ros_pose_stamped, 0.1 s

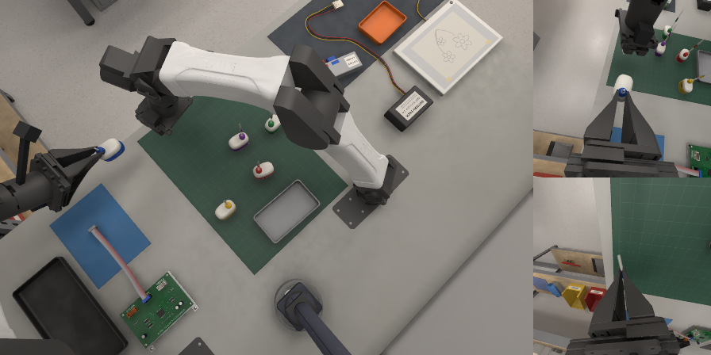R 498 -97 865, 18 15 -97, -95 -24 -21, 4. L 477 91 968, 7 -73 -68, -100 -4 -6, 13. Camera 125 -22 1556, 16 -15 -97, -68 -73 0
right_pose: {position: {x: 0.4983, y: -0.0969, z: 0.8650}, orientation: {x: -0.786, y: 0.607, z: -0.025, w: 0.113}}
right_gripper: {position: 0.0036}
left_pose: {position: {x: 0.4765, y: 0.0912, z: 0.9680}, orientation: {x: 0.652, y: -0.646, z: 0.306, w: 0.254}}
left_gripper: {position: 0.0127}

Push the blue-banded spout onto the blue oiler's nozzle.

right_pose: {position: {x: 0.5017, y: -0.0657, z: 0.8873}, orientation: {x: -0.719, y: 0.654, z: 0.038, w: 0.233}}
right_gripper: {position: 0.0000}
left_pose: {position: {x: 0.4719, y: 0.0813, z: 0.9681}, orientation: {x: 0.644, y: -0.653, z: 0.304, w: 0.257}}
left_gripper: {position: 0.0027}
